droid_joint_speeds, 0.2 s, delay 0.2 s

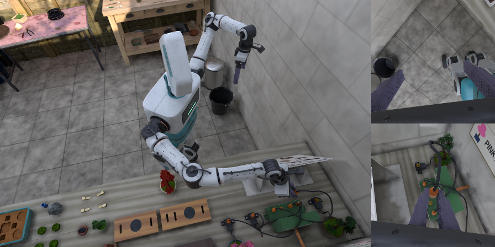R joints 100 26 -91 57 84 -63 20, 746 -181 308, 58 14 -80, 24 -97 0, 17. L joints 1 128 33 109 -42 102 -143, 304 318 441, 0 0 -100, 2 -100 0, 128. Torso joints 396. Base. Camera 474 -609 1273, -30 48 -83, 89 45 -6

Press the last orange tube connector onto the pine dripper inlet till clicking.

[0.01, 0.19, 0.00, 0.18, -0.06, -0.03, 0.09, 1.00, 0.05, -0.03, -0.02, 0.02, -0.01, 0.02, 0.04, 0.00, 0.000, 0.000, 0.000, 0.13]
